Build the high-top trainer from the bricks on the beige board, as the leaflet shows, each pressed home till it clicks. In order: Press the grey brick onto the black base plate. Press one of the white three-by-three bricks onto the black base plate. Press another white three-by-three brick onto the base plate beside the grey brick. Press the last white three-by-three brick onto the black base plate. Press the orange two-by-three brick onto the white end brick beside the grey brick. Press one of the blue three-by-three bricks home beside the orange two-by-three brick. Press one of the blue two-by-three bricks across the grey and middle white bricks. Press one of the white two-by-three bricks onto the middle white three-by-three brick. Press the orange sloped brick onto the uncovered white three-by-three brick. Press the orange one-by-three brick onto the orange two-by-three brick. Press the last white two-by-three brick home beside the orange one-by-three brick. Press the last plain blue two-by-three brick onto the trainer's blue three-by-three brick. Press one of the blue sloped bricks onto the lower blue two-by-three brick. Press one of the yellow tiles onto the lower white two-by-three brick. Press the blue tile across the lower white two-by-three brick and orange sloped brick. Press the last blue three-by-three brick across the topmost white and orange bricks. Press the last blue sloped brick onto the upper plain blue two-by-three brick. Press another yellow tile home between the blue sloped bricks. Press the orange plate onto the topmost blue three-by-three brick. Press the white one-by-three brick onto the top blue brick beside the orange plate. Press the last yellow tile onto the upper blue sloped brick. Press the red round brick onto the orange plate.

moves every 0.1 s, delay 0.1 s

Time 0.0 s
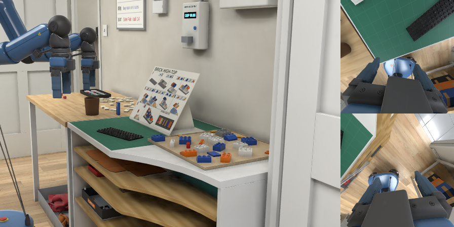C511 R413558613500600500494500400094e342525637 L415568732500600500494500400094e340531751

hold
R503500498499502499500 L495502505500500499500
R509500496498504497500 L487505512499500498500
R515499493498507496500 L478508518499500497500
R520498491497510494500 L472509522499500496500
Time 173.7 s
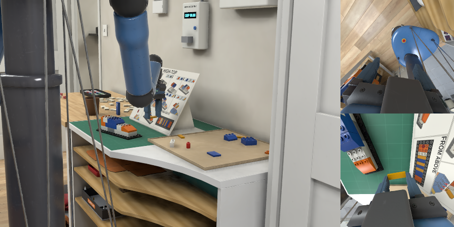C511 R489592697500600500577500563047e480554621 L377604628498600491593499464094e363543554

R500478500e500479501 L500479500e500480500
R500480500e500480500 L500480500e500480500
R500482500e500480499 L500482500e500480500
R500488500e500482498 L500488500e500481500
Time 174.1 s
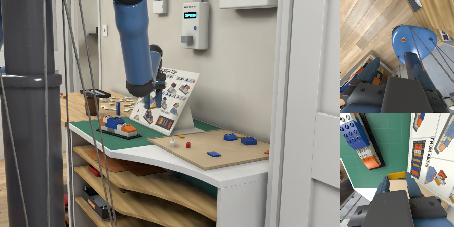C511 R489582698500600500577501563047e480545621 L377594628498600491593499464094e363534554

hold
hold
hold
hold
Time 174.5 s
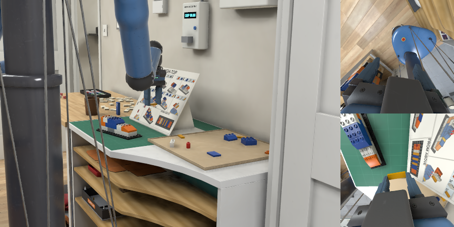C511 R489581697500600500577501563047e480543621 L377593628498600491593499464094e363531554

hold
R494501499
R485504499500499500500
R473509499500497500500
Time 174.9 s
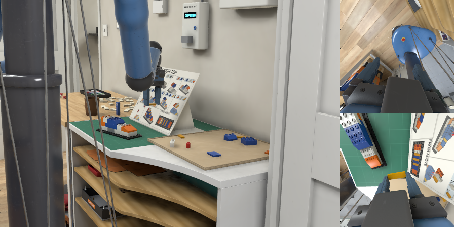C511 R487581697500600500577501563047e480543621 L377592628498600491593499464094e363531554

R462513498500496500500
R454516497500496500500
R451518497500495500500
R459518498500496501500
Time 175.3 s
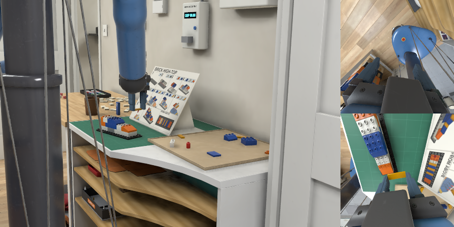C511 R467588696500600499573500569047e472545618 L377592628498600491593499464094e363531554

R471516498501497501500
R484512499
R494508499
R498504500
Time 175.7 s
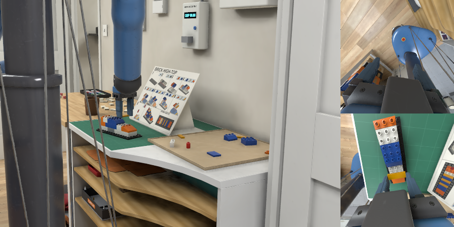C511 R458594695500600500571500571047e470545617 L377592628498600491593499464094e363531554

hold
hold
hold
hold
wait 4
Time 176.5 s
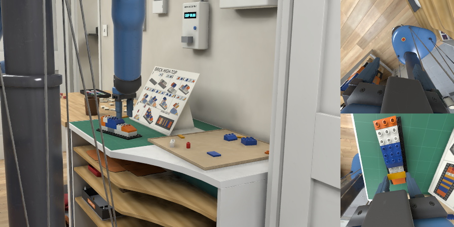C511 R458594695499600500571500571047e470545617 L377592628498600491593499464094e363531554

R499504500
R498509501499499499500
R499512501
R499511501
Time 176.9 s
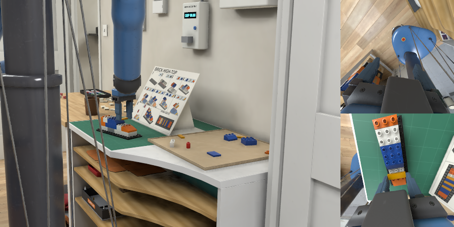C511 R458598696500600499570500571047e469545617 L377592628498600491593499464094e363531554

R499508501
R498505502
R498503502
R499503501
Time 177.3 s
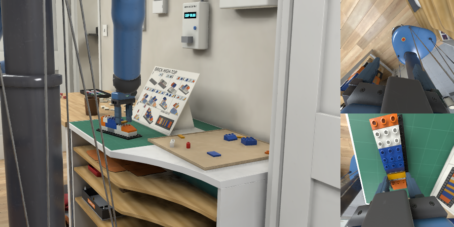C511 R457601696500600499570500571047e469545618 L377592628498600491593499464094e363531554

R500503500
R500503500
hold
hold
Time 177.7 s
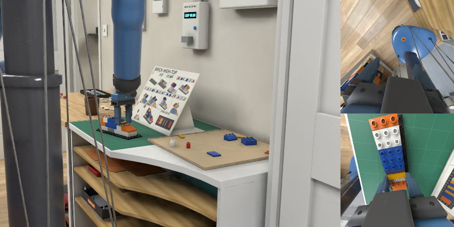C511 R457601697500600499570500571047e469545618 L377592628498600492593499464094e363531554

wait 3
R500499499
R500496499
hold
hold
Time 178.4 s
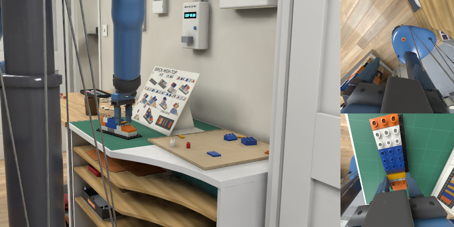C511 R457600696500600499570500571047e469545618 L377592628498600491593499464094e363532554

R500501499
R500503500
R500504500
R500503500
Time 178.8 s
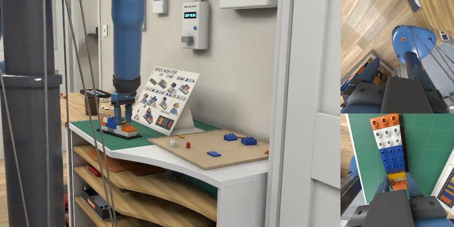C511 R457601696500600499570500571047e469545618 L377592628498600491593499464094e363531554

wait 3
R500501500500500500500
hold
hold
R500503499
R500505499
R500507499
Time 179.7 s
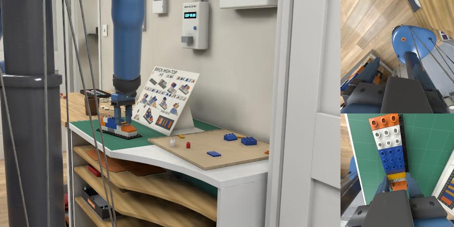C511 R457602696500600500570500571047e469545617 L377592628498600492593499464094e363531554

R500508499
R500508499499500499500
R500509499
R500510499
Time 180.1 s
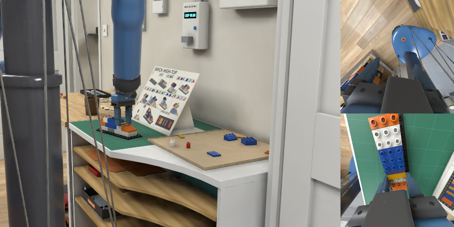C511 R457602696501600500570500571047e469545618 L377592627498600492593499464094e363531554

hold
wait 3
R500504499499500500500
R500499499500500501511
R500498499
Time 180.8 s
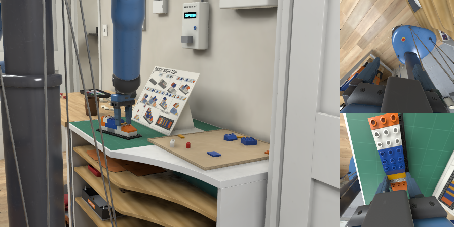C511 R457602696500600500570500571047e469545617 L377592628498600491593499464094e363532554

hold
hold
hold
hold
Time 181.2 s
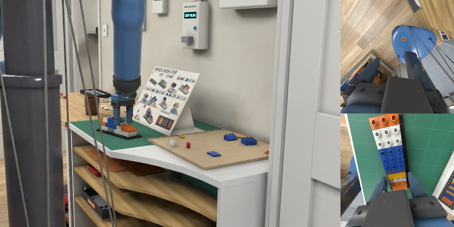C511 R457602696500600500570500571058e469545617 L377592628498600492593499464094e363532554

R500499501
R500496500
R502493499500501500500
R507490493500504500500
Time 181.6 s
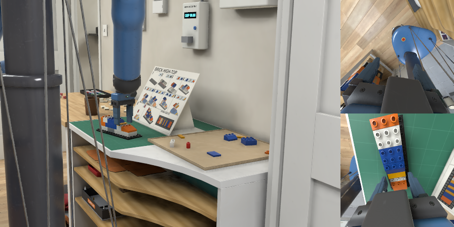C511 R457600696500600500571500571058e469545617 L377592628498600491593499464094e363531554

R514488487500509500500
R525491478500516500500
R535495469500521500503
R542499463499525500500
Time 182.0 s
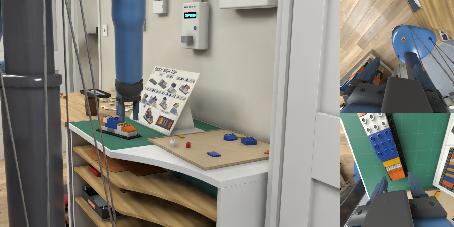C511 R468596687500600500585500553058e473549608 L377592628498600491593498464094e363531554

R546502460499528500500
R547503458500529499500
R547503458500530499500
R547502459499530500500
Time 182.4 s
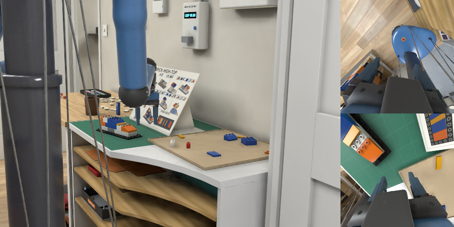C511 R486597672500600500598500518061e477553595 L377592628498600491593499464094e363531554

R548502459499529500500
R548503458500529499500
R548503458500529499500
R548503459499529499500
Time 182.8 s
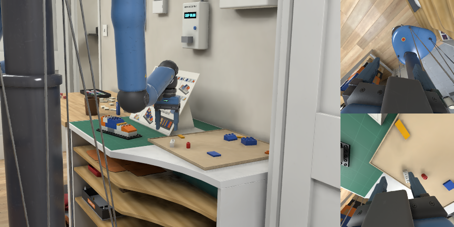C511 R509598651499600501595501469061e477555580 L377592628498600491593499464094e363531554

R548503459499530499500
R548503458499530499500
R547503459499529499500
R546504460499528499500
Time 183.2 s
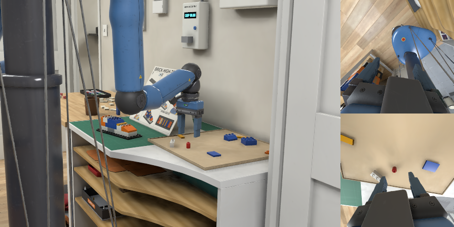C511 R530599634499600500572501430061e476555577 L377592628498600491593498464094e363531554

R544505462500526499500
R535507470500521499500
R526509479499515499500
R515508488499509500500
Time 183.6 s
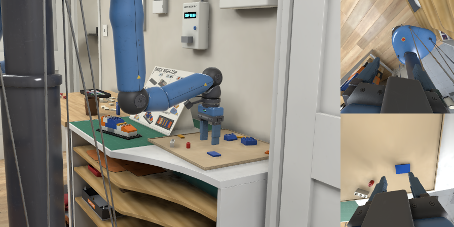C511 R544602621500600501548501412061e478555578 L377592628498600491593499464094e363531554

R507506495
R502503499500501499500
R501501500
hold
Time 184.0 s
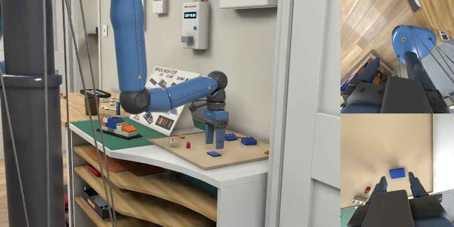C511 R547604619500600501543500410061e479555578 L377592628498600491593499464094e363531554

hold
hold
R499503500499500500497
R499507499499500500496
R499513499
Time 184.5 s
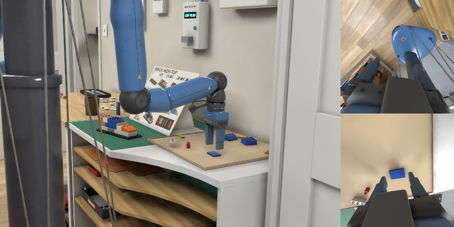C511 R547605619500600500543500410057e479555578 L377592628498600491593499464094e363531554

R499516500500500500503
R499513500
R500508500
R500504500
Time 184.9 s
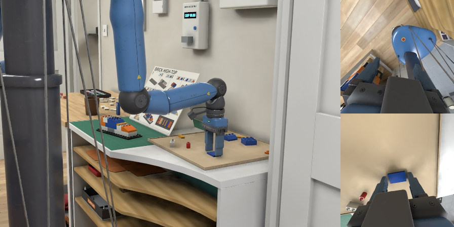C511 R547611619500600499543500410059e478555578 L377592628498600491593499464094e363531554

hold
hold
R500500500500500500497
R500500500500500500496
hold
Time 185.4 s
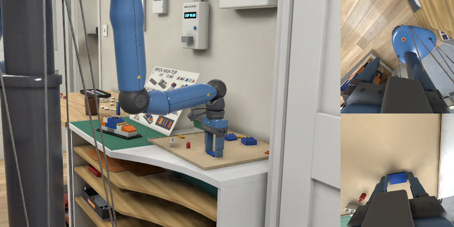C511 R547612619500600499543500410060e478555578 L377592628498600491593499464094e363531554

hold
R500499500500500500497
hold
R500500500500500500497
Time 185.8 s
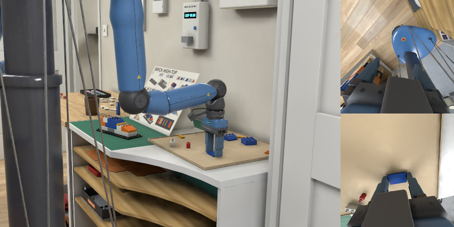C511 R547611619500600500543500410053e478555578 L377592628498600491593499464094e363531554

hold
R500500500500500500497
hold
hold
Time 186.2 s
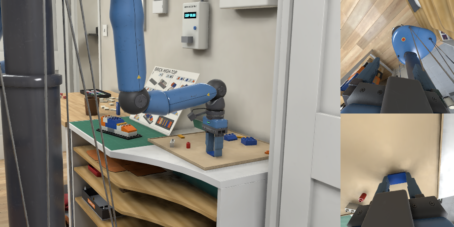C511 R547611619500600500543500410047e478555578 L377592628498600491593499464094e363531554

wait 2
R500497500
R500493500
R500488500
R500484500
R500482500
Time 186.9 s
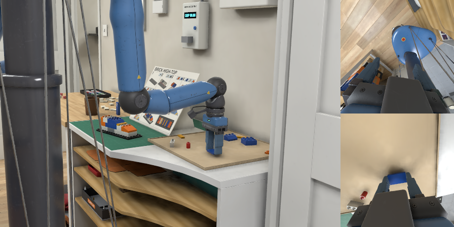C511 R547608619500600500543500410047e479555578 L377592628498600491593499464094e363531554

R500482500
R500486500
R500492500
R501496500
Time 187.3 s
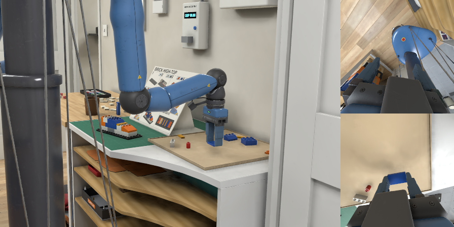C511 R547601619500600500543500410047e479555578 L377592628498600491593499464094e363531554

hold
hold
hold
R494499505500497500490
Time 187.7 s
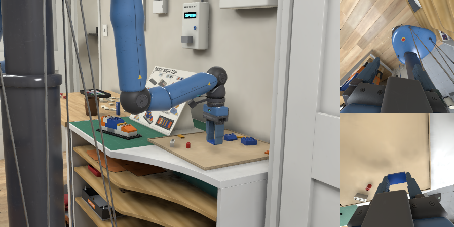C511 R547600619500600499543500410047e479555579 L377592628498600491593499464094e363531554

R487499511500492500490
R477498520500485500490
R468497528501479500500
R460496535501474500500
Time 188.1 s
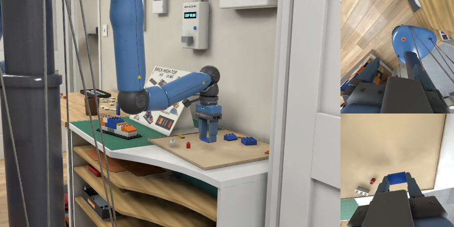C511 R538600627501600500561499421047e477555577 L377592628498600491593499464094e363531554

R454496540500471501500
R451496542500469501500
R452496543501469501500
R452496543501469501500
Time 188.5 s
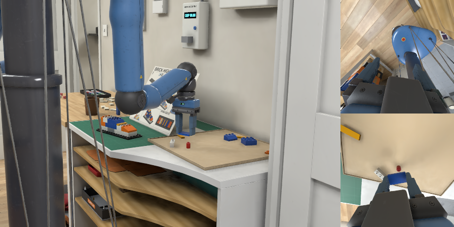C511 R517598645501600500590499456047e476555578 L377592628498600491593499464094e363531554

R452496543501469501500
R451496543501469500500
R451495543501468500500
R452495543500468501500
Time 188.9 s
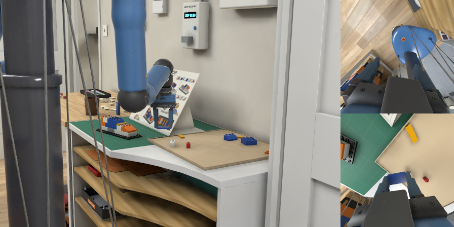C511 R495596663501600501600499502047e478555586 L377592628498600491593499464094e363531554

R452495543500469501500
R452495543500469500500
R452496542501469500500
R456499539501472501500
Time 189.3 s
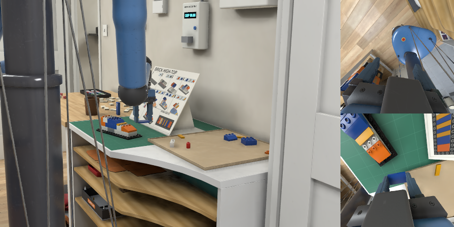C511 R477595679501600500591499542047e476552598 L377592628498600491593499464094e363531554

R462502534500476501500
R473506525500482500500
R483510516501488500500
R492510508
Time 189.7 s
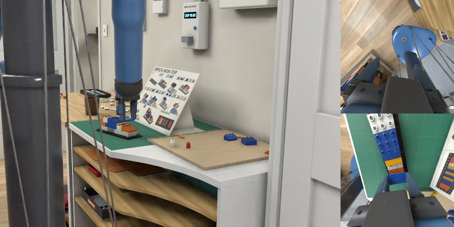C511 R461597692501600501572499570047e471547613 L377592628498600491593499464094e363531554

R498507502
R501504500
hold
R500500500500499500500
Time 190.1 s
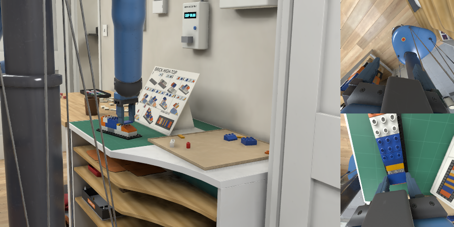C511 R461599693501600501571499570047e470547613 L377592628498600491593499464094e363531554

hold
hold
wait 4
R499501502499501500500
R498503502
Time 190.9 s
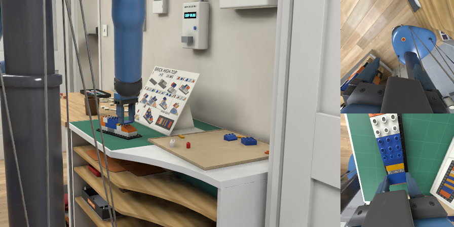C511 R461599693501600501570499571047e470547613 L377592628498600491593499464094e363531554

R498503502
R498503501
R499502501
R499501501
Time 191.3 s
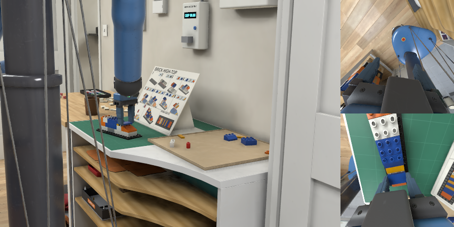C511 R460601693501600500571499570047e470547614 L377592628498600491593499464094e363531554

hold
R499501500
R500502500
R500503500
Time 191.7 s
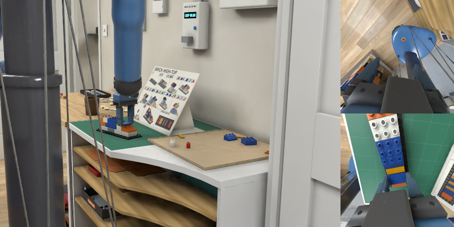C511 R459601694501600500571499571047e470547614 L377592628498600491593499464094e363531554

hold
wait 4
R500504500
R500506500
R500508500
